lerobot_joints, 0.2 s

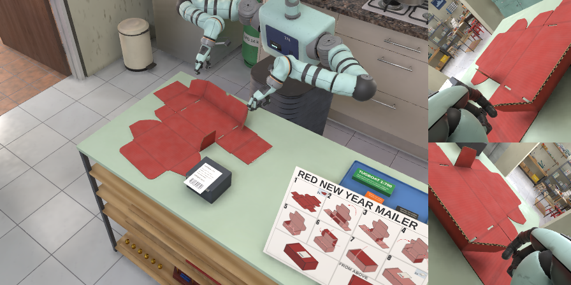R joints 79 73 -49 137 94 -103 104, 471 -163 94, 0 0 -100, 99 17 0, 28, tips 13 11 91, 14 67 91, 5 36 62. L joints 89 81 -62 137 90 -88 98, 475 175 94, 0 -1 -100, -98 19 0, 29, tips 13 -11 91, 13 -67 92, 5 -37 62. Torso joints 141. Base. Camera 1414 921 1102, -48 -51 -71, -73 68 1
{"right_j1.pos": 78.6, "right_j2.pos": 73.1, "right_j3.pos": -48.5, "right_j4.pos": 137.1, "right_j5.pos": 93.5, "right_j6.pos": -103.0, "right_j7.pos": 103.5, "right_grip.pos": 35, "right_thumb_x.pos": 12.7, "right_thumb_y.pos": 11.1, "right_thumb_z.pos": 90.7, "right_index_x.pos": 13.5, "right_index_y.pos": 67.3, "right_index_z.pos": 91.4, "right_middle_x.pos": 5.2, "right_middle_y.pos": 36.2, "right_middle_z.pos": 62.3, "left_j1.pos": 88.7, "left_j2.pos": 80.8, "left_j3.pos": -62.0, "left_j4.pos": 136.9, "left_j5.pos": 90.0, "left_j6.pos": -88.5, "left_j7.pos": 97.9, "left_grip.pos": 36, "left_thumb_x.pos": 12.8, "left_thumb_y.pos": -10.6, "left_thumb_z.pos": 90.6, "left_index_x.pos": 12.9, "left_index_y.pos": -67.3, "left_index_z.pos": 91.8, "left_middle_x.pos": 5.3, "left_middle_y.pos": -36.9, "left_middle_z.pos": 62.2, "t1.pos": 141.0, "forward.pos": 0.0, "left.pos": 0.0, "turn_left.pos": 0.0}

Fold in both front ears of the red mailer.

{"right_j1.pos": 78.2, "right_j2.pos": 73.1, "right_j3.pos": -48.7, "right_j4.pos": 137.4, "right_j5.pos": 93.0, "right_j6.pos": -102.9, "right_j7.pos": 103.6, "right_grip.pos": 35, "right_thumb_x.pos": 12.8, "right_thumb_y.pos": 11.2, "right_thumb_z.pos": 90.6, "right_index_x.pos": 13.5, "right_index_y.pos": 67.5, "right_index_z.pos": 91.4, "right_middle_x.pos": 5.2, "right_middle_y.pos": 36.2, "right_middle_z.pos": 62.4, "left_j1.pos": 88.3, "left_j2.pos": 80.7, "left_j3.pos": -62.1, "left_j4.pos": 137.2, "left_j5.pos": 89.4, "left_j6.pos": -88.4, "left_j7.pos": 98.1, "left_grip.pos": 36, "left_thumb_x.pos": 12.7, "left_thumb_y.pos": -10.7, "left_thumb_z.pos": 90.5, "left_index_x.pos": 12.5, "left_index_y.pos": -67.4, "left_index_z.pos": 91.7, "left_middle_x.pos": 5.3, "left_middle_y.pos": -36.8, "left_middle_z.pos": 61.6, "t1.pos": 141.0, "forward.pos": 0.0, "left.pos": 0.1, "turn_left.pos": 0.0}
